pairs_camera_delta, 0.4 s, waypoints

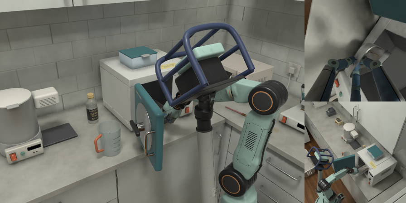R 62 82 1352, -34 45 82, -45 -85 27, 0, tips 0 -8 145, 5 5 146, -5 5 146. Camera 794, 1 -88 -47

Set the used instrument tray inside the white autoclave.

position x=-44 y=-29 z=+61 rotation rx=+0.6 ry=-0.1 rz=+0.4 grip=+29 thumb thumb_x=+0 thumb_y=+23 thumb_z=-15 index index_x=-28 index_y=-18 index_z=-26 middle middle_x=+28 middle_y=-19 middle_z=-26
